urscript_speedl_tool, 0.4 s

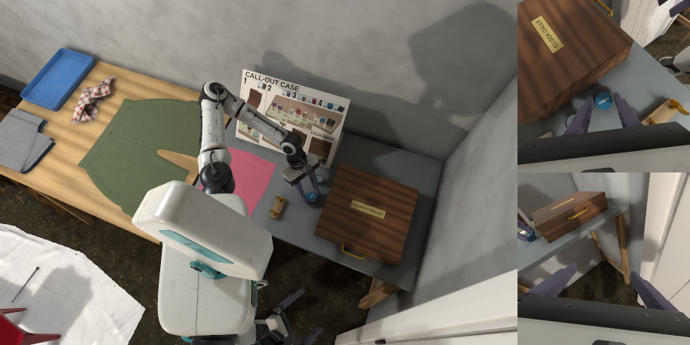R 68 1305 125, 63 56 53, 38 37 -85, 128. L 99 1263 529, 28 88 -38, -80 0 -59, 49. Base. Camera 2114, -7 89 45, 100 8 0

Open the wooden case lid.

speedl(in_tool([0.000, 0.000, 0.000, 0.00, 0.00, 0.00]), a=5) # right
rq_move(0) # right
speedl(in_tool([0.080, 0.004, -0.086, 0.04, -0.06, -0.05]), a=5) # left
rq_move(157) # left
set_base([0.000, 0.000, 0.000])
